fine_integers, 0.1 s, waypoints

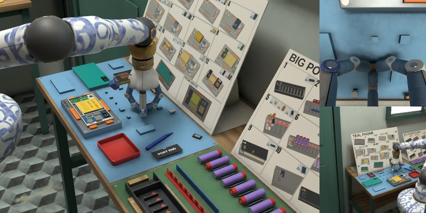R 502 -218 9, 0 0 -100, 69 72 0, 9, tips 0 -13 133, 12 6 133, -10 6 133. Base. Camera -206 -1054 717, 57 62 -53, 73 -68 0
50204,-21836,884,11667,29158,-11,922,0,-1252,13268,1152,631,13290,-1045,625,13293,0,0,0

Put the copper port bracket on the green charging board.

50141,-21753,1516,11693,29192,-39,0,0,-1057,13136,748,421,13067,-649,413,13080,-1,-4,-1
